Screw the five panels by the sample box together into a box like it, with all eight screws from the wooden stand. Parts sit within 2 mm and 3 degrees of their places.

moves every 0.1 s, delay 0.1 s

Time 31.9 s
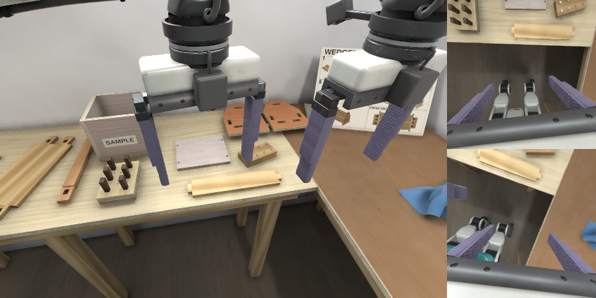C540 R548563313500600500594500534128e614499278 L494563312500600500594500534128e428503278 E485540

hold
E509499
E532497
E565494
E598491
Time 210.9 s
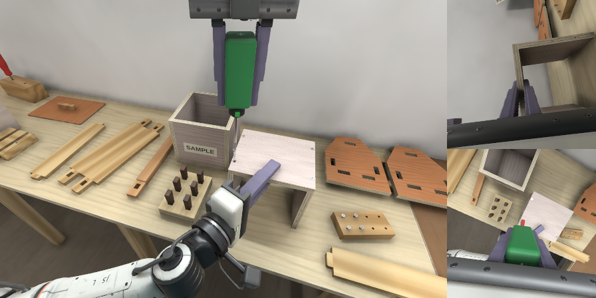C543 R507549331500600501600500499042e567491286 L529586329566500575500600500012e412600264 E500543

R501511501
R501511501
R500511500
R500509500
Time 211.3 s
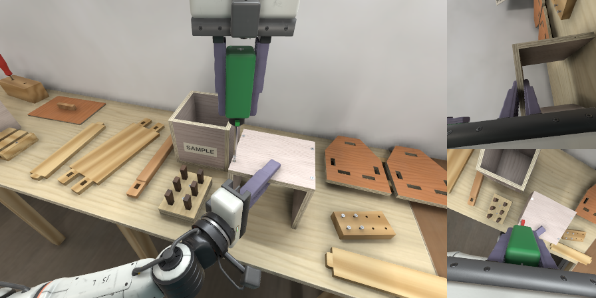C543 R507553331500600501600500499042e568493287 L529586328566500575500600500012e412600264 E500543

R500509501
hold
R501508501
R501507501
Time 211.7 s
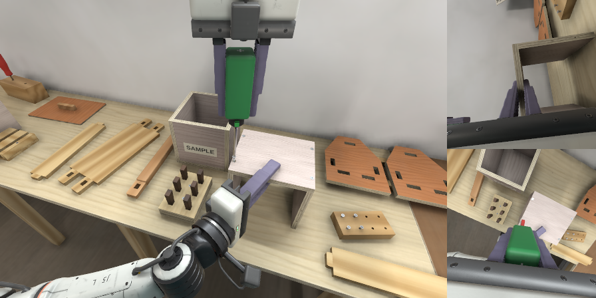C543 R507553332499600502600501499042e569493288 L529586329566500575500600500012e412600264 E500543

hold
hold
hold
hold
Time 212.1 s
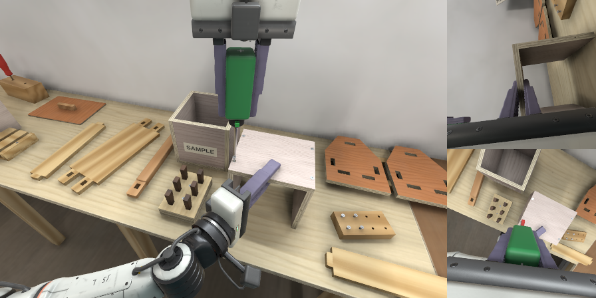C543 R507554332499600501600501499042e569493288 L529586329566500575500600500012e412600264 E500543

R500507501
hold
hold
hold
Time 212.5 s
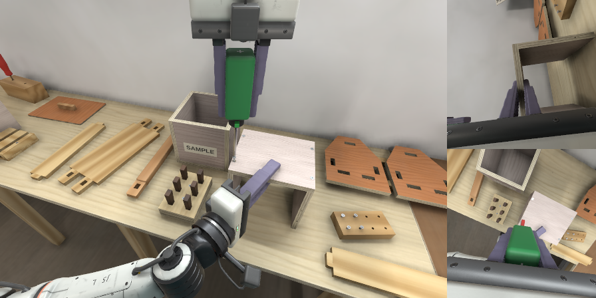C543 R507554332500600501600500499042e569493288 L529586329566500575500600500012e412600264 E500543

R501507501
R501509501
R501510501
R500511501
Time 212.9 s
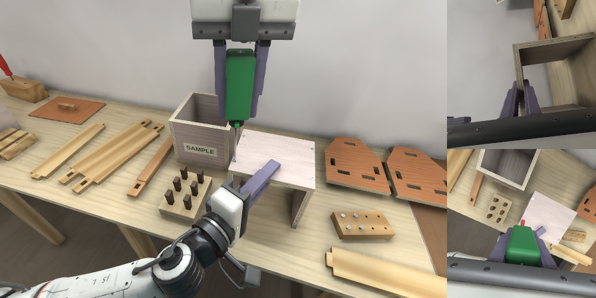C543 R507554332499600502600501499042e569493288 L529586329566500575500600500012e412600264 E500543

R500512501499501499500
hold
R501512502
R501512502
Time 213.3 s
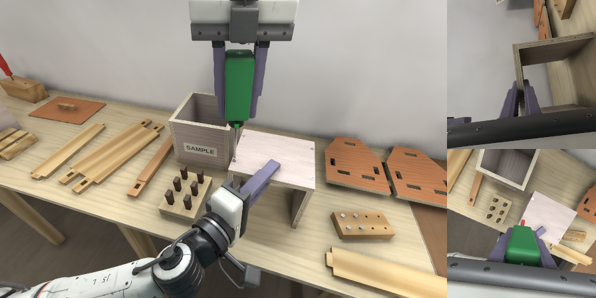C542 R507554332500600502600500499042e569493288 L529586329566500575500600500012e412600265 E500543

R501513502
hold
hold
R501512501
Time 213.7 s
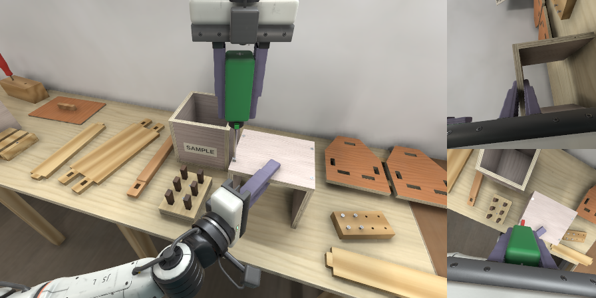C542 R507555332500600501600500499042e569494288 L529586329566500575500600500012e412600265 E500543

R501512501
hold
hold
hold
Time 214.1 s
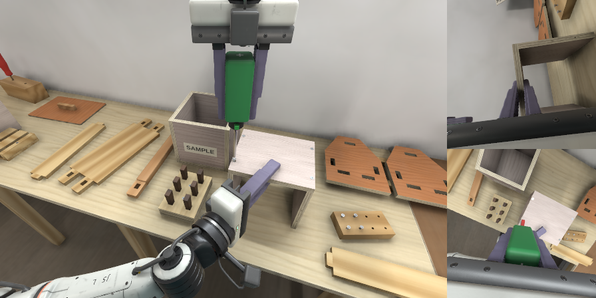C542 R507555332500600502600500499042e569494288 L529586329566500575500600500012e412600265 E500543

hold
R501511502
R501513502
R501515501
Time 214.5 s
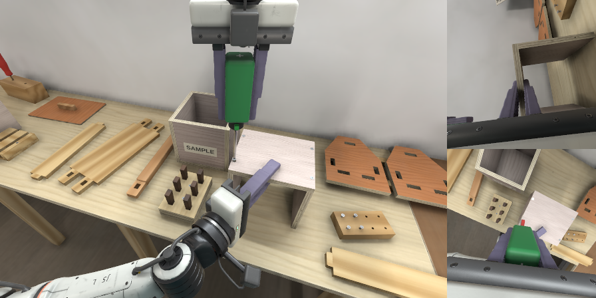C542 R507555332500600501600500499042e569494289 L529586329566500575500600500012e412600265 E500543

R501517501
R501518502
L500512501
R501518502
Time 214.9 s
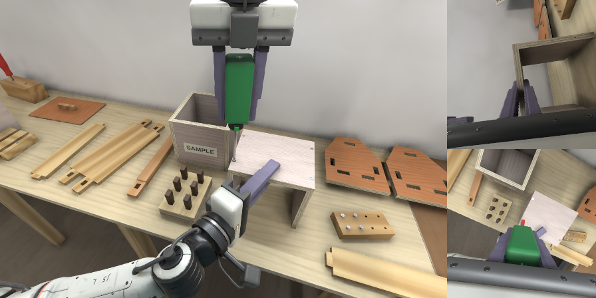C542 R507556332500600502600500499042e569494289 L529586329566500575500600500012e412600265 E500543

hold
R501518502
R501518502
R501518502
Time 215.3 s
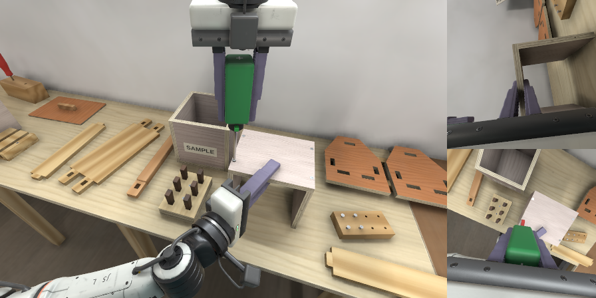C542 R507556332500600502600500500042e569494289 L529586329566500575500600500012e412600265 E500543

R501518502
hold
hold
R501518502
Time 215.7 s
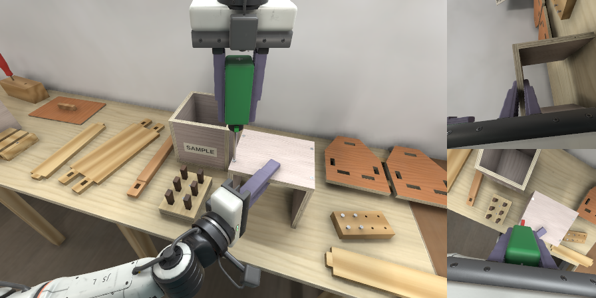C542 R507556332500600502600500500042e569494289 L529586329566500575500600500012e412600265 E500543

hold
hold
R501518502
hold
